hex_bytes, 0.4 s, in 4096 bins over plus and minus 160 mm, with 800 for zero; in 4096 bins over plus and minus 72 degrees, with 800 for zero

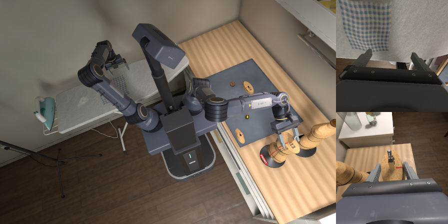R 414 975 290, 26 64 -72, -94 0 -35, 63. L -521 959 849, 0 100 0, 94 0 34, 110. Base. Camera 1260, -17 87 46, 98 19 0

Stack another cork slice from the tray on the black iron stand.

7F37FC80E8008008004DB800800800800800800000800800800
